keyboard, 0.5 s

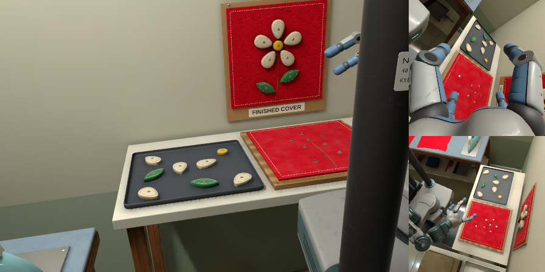R 311 187 713, -81 58 11, 5 -11 99, 149, tips 0 -83 158, 84 0 158, 0 84 158, -84 0 158. Camera 409, -3 38 93, 100 8 0

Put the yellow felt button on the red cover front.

> a81 f24 w52 k12 e13 l1 x41 thumb 0 21 0 index -18 0 0 middle 0 -18 0 ring 18 0 0
